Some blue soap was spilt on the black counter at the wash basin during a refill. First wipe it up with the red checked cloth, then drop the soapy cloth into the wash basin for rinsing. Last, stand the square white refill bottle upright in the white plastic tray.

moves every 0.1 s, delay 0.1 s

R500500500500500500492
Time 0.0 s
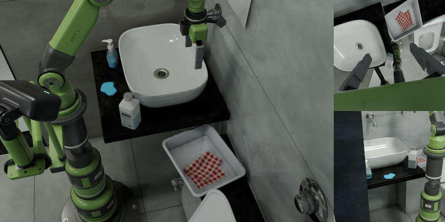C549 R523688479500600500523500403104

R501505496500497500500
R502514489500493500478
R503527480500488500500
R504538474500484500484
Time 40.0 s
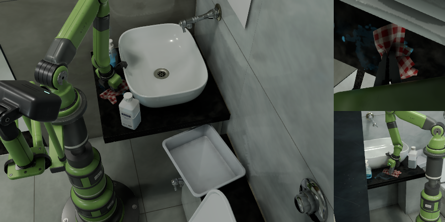C549 R442782530510597524576508436004

R496502516
R495500517500500501500
R494491515
R493479511499500502500
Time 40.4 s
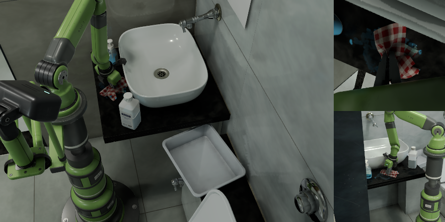C549 R440782535509597524576508436004

R492466507496500502500
R492459504493500503500
R493463502493500503500
R495470501494500503500
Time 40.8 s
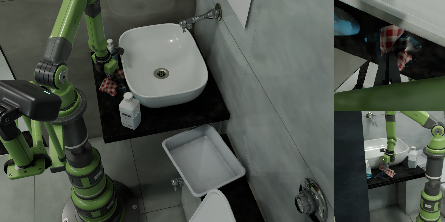C549 R437769538507598518576507435004

R496477500494500502500
R495477500494500502500
R494473500493500502500
R494465500492500502500
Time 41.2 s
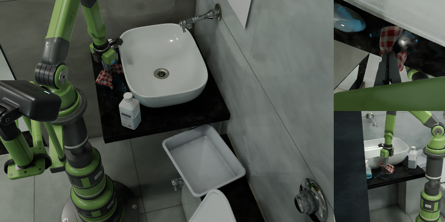C549 R435759538503599510576504435004

R495466500492500502500
R495474499494500503500
R497485499496500502500
hold
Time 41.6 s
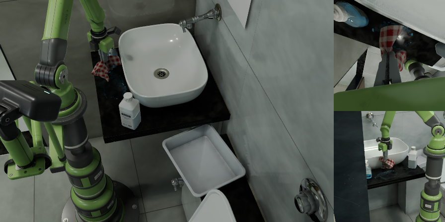C549 R433747538500600501576500435004

hold
hold
hold
hold
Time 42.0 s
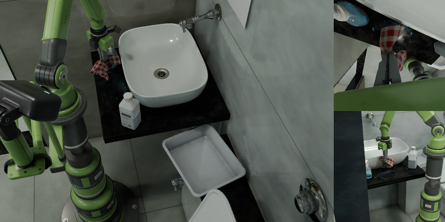C549 R433746538500600500576500435004

hold
hold
hold
hold
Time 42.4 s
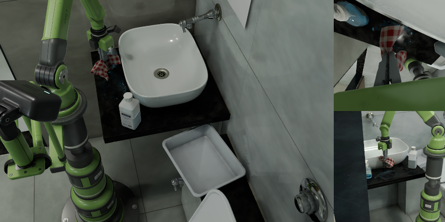C549 R433746538500600500576500435004

hold
hold
hold
hold
